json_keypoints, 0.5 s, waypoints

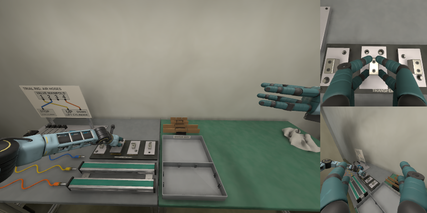R 467 -290 1386, 57 82 -7, 80 -57 -18, 112, tips 19 -66 131, 19 66 131, -19 66 131, -19 -66 131. L 622 339 930, 52 3 -85, 6 -100 0, 5, tips 19 11 128, 19 -10 129, -19 -15 130, -19 16 130. Base. Camera 144 7 1515, 86 7 -51, 8 -100 0
{"right": {"points": [398.4, -387.6, 1394.3, 414.3, -251.7, 1397.8, 519.5, -327.3, 1373.8], "thumb": [18.6, -65.9, 131.2], "index": [18.6, 65.7, 131.2], "middle": [-18.6, 65.7, 131.2], "ring": [-18.6, -65.7, 131.2]}, "left": {"points": [559.1, 335.4, 1032.1, 622.5, 326.7, 929.8, 621.0, 351.8, 929.8], "thumb": [18.5, 11.2, 128.5], "index": [18.6, -10.1, 128.9], "middle": [-18.6, -15.3, 130.3], "ring": [-18.6, 16.2, 130.3]}, "base": [0.0, 0.0, 0.000]}

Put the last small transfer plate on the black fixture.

{"right": {"points": [398.0, -387.7, 1394.4, 413.9, -251.8, 1397.9, 519.1, -327.3, 1374.0]}, "left": {"points": [558.4, 336.0, 1016.8, 621.8, 330.2, 914.6, 620.5, 350.2, 914.7], "thumb": [18.5, -5.8, 119.5], "index": [18.6, 17.8, 110.9], "middle": [-18.6, 17.5, 111.3], "ring": [-18.6, -16.6, 111.3]}}
